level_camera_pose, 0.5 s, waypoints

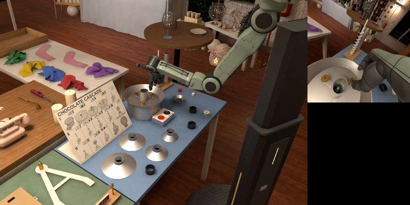R 21 930 1559, -15 99 7, 45 0 89, 25, tips 19 26 149, 20 88 151, 8 52 91, -13 48 79. Base. Camera 1113, 2 56 83, 100 -3 0
R505733640485599507545500589025t500500500i500500500m500500500r500500500 B500500500

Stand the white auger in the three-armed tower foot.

R505733640485599507545500589115t501461499i511538498m500568558r500500499
